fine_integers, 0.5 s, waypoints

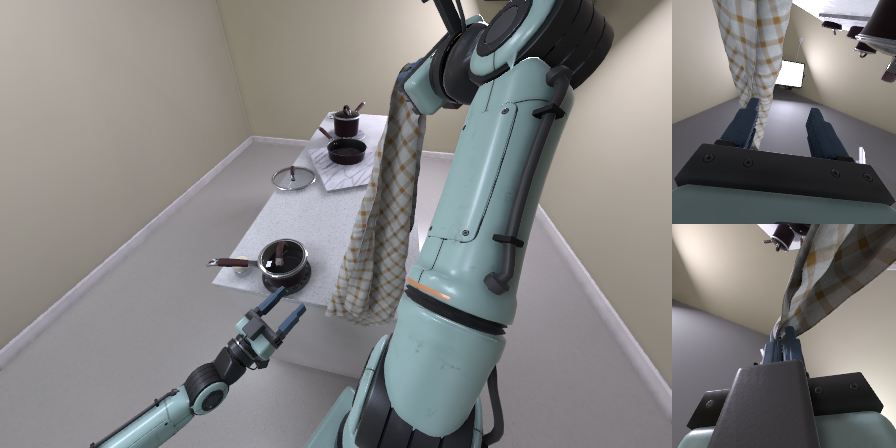R 204 -462 1542, 73 -63 -25, 35 66 -66, 6. L 269 -185 1105, 3 -100 8, 100 3 0, 61. Camera 10 -61 1623, 48 -54 -69, -75 -67 0
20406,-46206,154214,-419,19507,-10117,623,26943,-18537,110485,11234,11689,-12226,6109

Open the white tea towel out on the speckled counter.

20376,-48051,158906,3217,16592,-9236,565,25860,-19982,112751,10993,10826,-13104,6509
